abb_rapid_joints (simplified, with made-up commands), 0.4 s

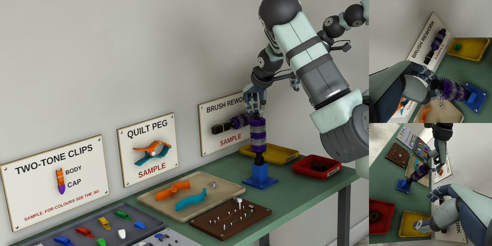R joints 165 40 21 109 18 -41 -70, 464 -203 276, 1 0 -100, 51 86 0, 58, tips 12 4 105, 20 74 106, 5 75 106, -8 34 55. L joints 148 4 47 105 34 -10 -6, 506 -8 228, 0 0 -100, -95 31 0, 19, tips 13 -23 104, 21 -55 106, 4 -55 105, -8 -36 47. Torso joints 657. Base. Camera -406 1071 641, 72 -62 -29, -67 -74 -8
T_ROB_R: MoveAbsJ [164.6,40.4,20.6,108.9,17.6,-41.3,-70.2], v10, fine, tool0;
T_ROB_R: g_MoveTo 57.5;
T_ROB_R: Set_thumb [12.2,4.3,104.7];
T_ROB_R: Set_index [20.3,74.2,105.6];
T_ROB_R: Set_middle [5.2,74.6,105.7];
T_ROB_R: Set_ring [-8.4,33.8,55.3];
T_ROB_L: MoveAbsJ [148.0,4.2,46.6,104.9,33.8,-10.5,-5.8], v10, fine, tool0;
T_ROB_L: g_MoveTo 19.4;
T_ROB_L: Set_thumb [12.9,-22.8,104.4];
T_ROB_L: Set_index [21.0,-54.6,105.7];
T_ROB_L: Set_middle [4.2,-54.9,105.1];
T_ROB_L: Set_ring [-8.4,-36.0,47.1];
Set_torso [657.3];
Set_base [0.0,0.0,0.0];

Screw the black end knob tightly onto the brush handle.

T_ROB_R: MoveAbsJ [164.7,40.5,20.4,108.9,17.6,-41.4,-70.3], v10, fine, tool0;
T_ROB_R: g_MoveTo 57.7;
T_ROB_R: Set_thumb [12.3,4.4,104.7];
T_ROB_R: Set_index [20.3,74.4,105.6];
T_ROB_R: Set_middle [5.2,74.7,105.8];
T_ROB_R: Set_ring [-8.4,33.8,55.4];
T_ROB_L: MoveAbsJ [142.6,13.6,41.8,99.9,13.0,-23.0,-44.4], v100, fine, tool0;
T_ROB_L: g_MoveTo 4.9;
T_ROB_L: Set_thumb [14.9,-49.8,93.4];
T_ROB_L: Set_index [18.0,-38.8,100.5];
T_ROB_L: Set_middle [4.3,-42.2,99.9];
T_ROB_L: Set_ring [-8.4,-36.0,46.9];
Set_base [0.1,-0.1,0.0];
